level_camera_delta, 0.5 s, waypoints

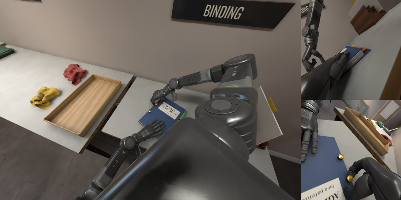R 56 638 448, -1 100 0, -100 -1 0, 27, tips 16 27 125, 24 68 125, 7 70 126, -10 40 66, -21 39 59. L 29 715 239, 36 89 27, -73 45 -52, 28, tips 50 -106 74, 27 -144 97, 4 -153 102, -18 -145 98, -40 -123 85. Base. Head -41 53. Camera 1456, 0 80 60, 100 0 0

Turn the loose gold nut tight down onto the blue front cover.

R497501533500501499499t499499500i499499501m500498499l500500500 L493523496494501507485t501501501i499511511m497516515r499505505l500500499 B500500500 E501500
